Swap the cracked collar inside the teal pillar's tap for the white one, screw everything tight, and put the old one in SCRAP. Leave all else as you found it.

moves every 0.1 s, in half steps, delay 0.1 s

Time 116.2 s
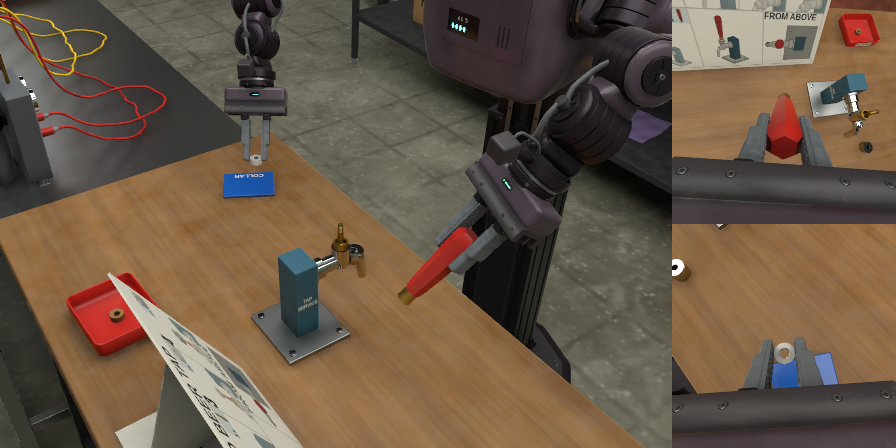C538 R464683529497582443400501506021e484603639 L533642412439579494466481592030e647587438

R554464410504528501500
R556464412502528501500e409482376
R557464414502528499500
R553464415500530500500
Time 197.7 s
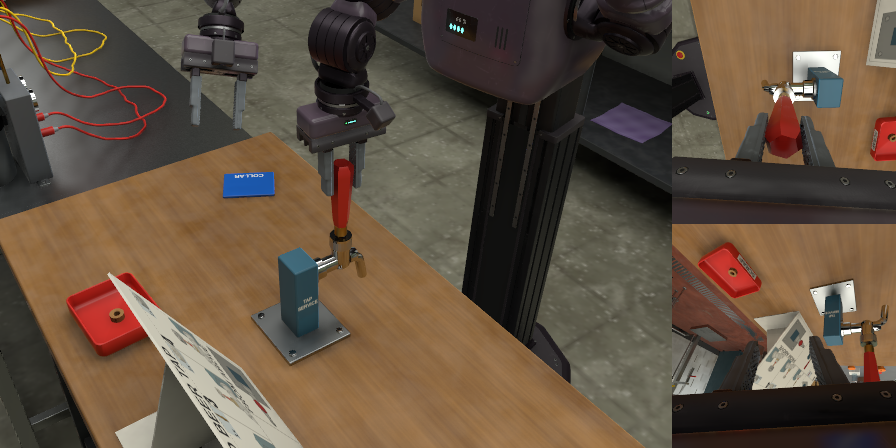C538 R454642489496579438595522521052e461584607 L502648457500600500410500455033e576550458

L504500499501528502500e497506497
L504500499501528502500
L504500499500500500500
hold
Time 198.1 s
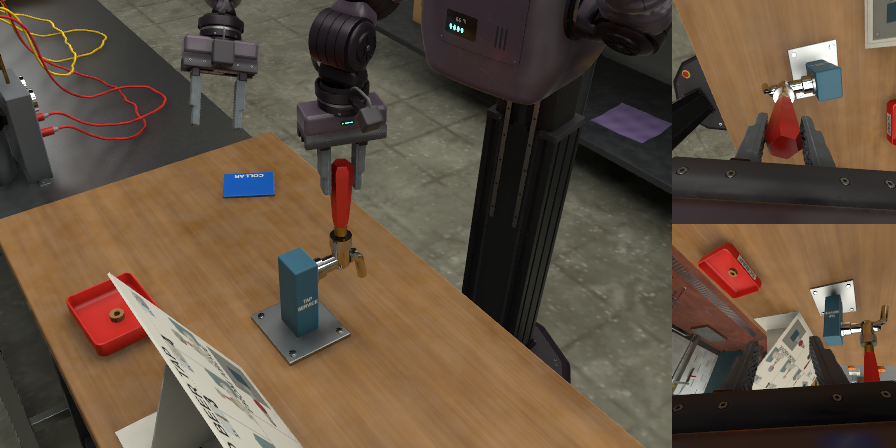C538 R454642489496579438595522521052e461584607 L502648457500600500405500470034e576551457

hold
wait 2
L504498501500502500523
hold
hold
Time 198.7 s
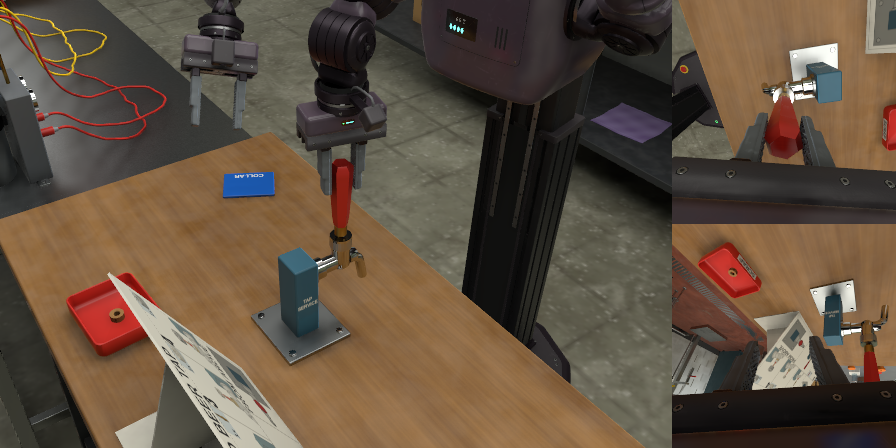C538 R454642489496579438595522521052e461584607 L502648457500600500406500465033e576551457

hold
hold
hold
L502498499500500500506
